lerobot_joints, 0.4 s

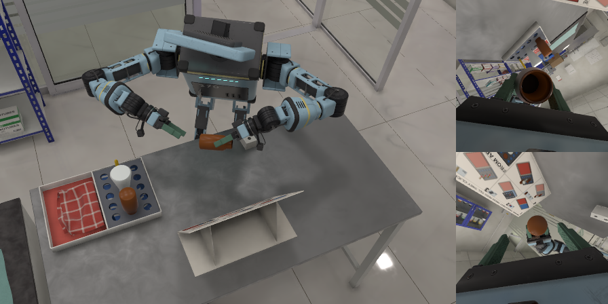R joints 117 55 -68 110 118 -39 108, 543 -98 1111, 31 90 -30, -70 0 -71, 100. L joints 136 48 -90 110 111 -32 120, 551 51 1093, 35 -84 -42, 71 -6 71, 58. Torso joints 347. Base. Camera 1581 162 2361, -62 -4 -79, -12 99 4
{"right_j1.pos": 117.3, "right_j2.pos": 54.8, "right_j3.pos": -68.1, "right_j4.pos": 110.0, "right_j5.pos": 118.3, "right_j6.pos": -39.0, "right_j7.pos": 107.8, "right_grip.pos": 91, "left_j1.pos": 135.8, "left_j2.pos": 48.2, "left_j3.pos": -90.3, "left_j4.pos": 109.8, "left_j5.pos": 111.2, "left_j6.pos": -31.8, "left_j7.pos": 119.6, "left_grip.pos": 53, "t1.pos": 346.8, "forward.pos": 0.0, "left.pos": 0.0, "turn_left.pos": 0.0}

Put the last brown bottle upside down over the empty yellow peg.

{"right_j1.pos": 117.4, "right_j2.pos": 54.8, "right_j3.pos": -68.0, "right_j4.pos": 109.9, "right_j5.pos": 118.4, "right_j6.pos": -39.2, "right_j7.pos": 107.9, "right_grip.pos": 91, "left_j1.pos": 136.0, "left_j2.pos": 44.7, "left_j3.pos": -91.7, "left_j4.pos": 109.7, "left_j5.pos": 108.1, "left_j6.pos": -25.2, "left_j7.pos": 124.9, "left_grip.pos": 44, "t1.pos": 346.2, "forward.pos": 0.0, "left.pos": 0.1, "turn_left.pos": 0.0}
